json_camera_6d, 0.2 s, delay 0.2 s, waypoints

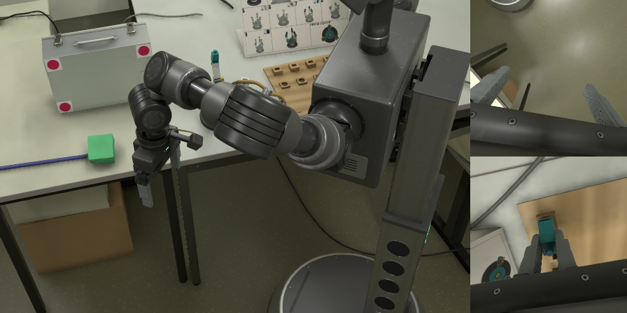R 459 -421 2392, 4 70 71, 29 67 -68, 20. L -155 53 1371, 3 70 71, -42 66 -63, 110. Base. Camera 1494, -3 -70 -71
{"right": {"position": [0.459, -0.421, 2.392], "rotation": [0.956, -0.231, 0.178, 0.289, 0.674, -0.679], "gripper": 0.020}, "left": {"position": [-0.155, 0.053, 1.371], "rotation": [0.907, 0.280, -0.315, -0.421, 0.657, -0.626], "gripper": 0.110}, "base": [0.000, 0.000, 0.000]}

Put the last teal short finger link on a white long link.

{"right": {"position": [0.438, -0.448, 2.349], "rotation": [0.954, -0.235, 0.186, 0.298, 0.675, -0.675], "gripper": 0.000}, "left": {"position": [-0.155, 0.053, 1.371], "rotation": [0.907, 0.281, -0.315, -0.421, 0.657, -0.625], "gripper": 0.110}, "base": [0.000, 0.000, 0.001]}
